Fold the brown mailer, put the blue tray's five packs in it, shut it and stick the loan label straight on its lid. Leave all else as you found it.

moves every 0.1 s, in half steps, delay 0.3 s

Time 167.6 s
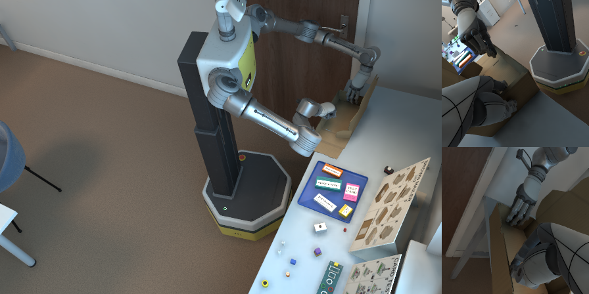C553 R568939609512599506589487545000t519552632i517564634m507547572r489544564e529856514 L613943650510599508567487573006t525416618i529392632m506395641r482401634e551868697

Rt500505498i501493498m499501498r500502499 L512496508502498501500t501497498i503484495m500474494r498476494
Rt500506498 L512492508501496502500t500499500i500503500m500495499r500496499
Rt500506498 L506488508t500499499i500501500m500496499r499496499
R498492499t500506498 L500484508500496500500i501492497m500490496r499491497
R506460495t499494502i499502501m500499513r500496511 L498482508501494498500i503478491m500478491r497479492
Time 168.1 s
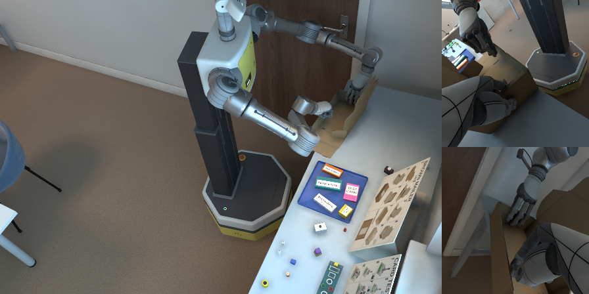C553 R565939611512599505591487539000t519552632i518564634m507548568r489546561e528859516 L614943650509599508571488569017t526413617i531382629m506378638r481386632e553867695

R509430484500502500500i499500501e521450477 L498478508501492498500i501497499m500498499r500499499
R493438454497506510500e517440457 L493460508500486500500i500498499m500498499r500498499
R468468424494510521500i500497501e504446443 L491438510500480500500i501494496m500491495r499492495
R454484407490512526500i500497500e496450436 L488426511500474500500i502485491m500482490r498482490
R451486402490512528500i501495500e493446438 L483426508499472502500i502485490m500482488r498483489
